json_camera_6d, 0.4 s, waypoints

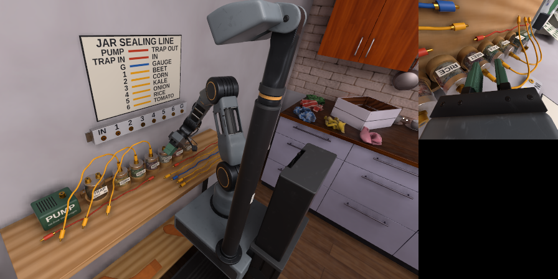R -204 61 1040, -62 78 -9, -9 -19 -98, 26. Base. Camera 757, 10 -84 -53
{"arm": {"position": [-0.204, 0.061, 1.040], "rotation": [0.778, 0.601, -0.182, -0.085, -0.186, -0.979], "gripper": 0.026}, "base": [0.000, 0.000, 0.000]}

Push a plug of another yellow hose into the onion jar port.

{"arm": {"position": [-0.192, 0.067, 1.032], "rotation": [0.726, 0.503, -0.469, -0.301, -0.381, -0.874], "gripper": 0.026}, "base": [0.000, 0.000, 0.000]}
